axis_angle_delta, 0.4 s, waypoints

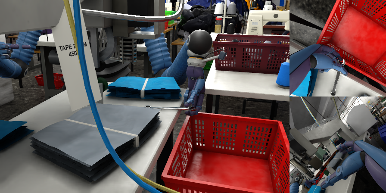R 641 4 392, -15 99 4, 98 15 10, 116, tips 15 -27 139, 23 111 142, 6 111 142, -11 111 137. L 587 611 216, 81 -18 -56, 54 -16 83, 35, tips 15 -16 144, 24 -66 142, 6 -66 142, -9 -31 71. Camera 1512 730 563, -91 -27 -32, -28 96 0

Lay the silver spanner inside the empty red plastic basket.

right position: 0.0 -0.1 0.0
left position: 0.4 -0.3 0.0; gripper: 3.1; thumb: 0.0 -0.3 0.0; index: 0.0 0.3 0.0; middle: 0.0 0.3 0.0; ring: 0.0 0.0 0.1
